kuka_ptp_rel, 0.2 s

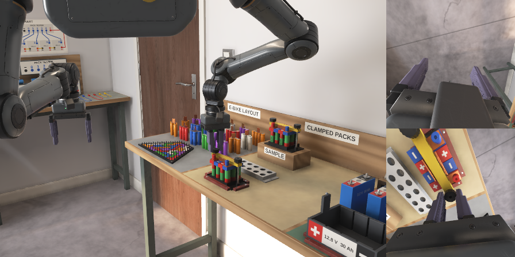R joints 22 58 -60 110 -68 -39 118, 291 -293 108, 0 0 -100, -11 99 0, 25. L joints -27 7 -13 130 0 -102 15, 261 186 184, 0 0 -100, 0 -100 0, 94. Torso joints 720. Base. Camera -907 2 523, 95 -17 -27, -18 -98 -2

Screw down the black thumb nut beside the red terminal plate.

R: PTP_REL {A1 -0.74, A2 -0.12, A3 0.93, A4 0.04, A5 -0.27, A6 -0.23, A7 5.90}
R: GRIP(16.4)
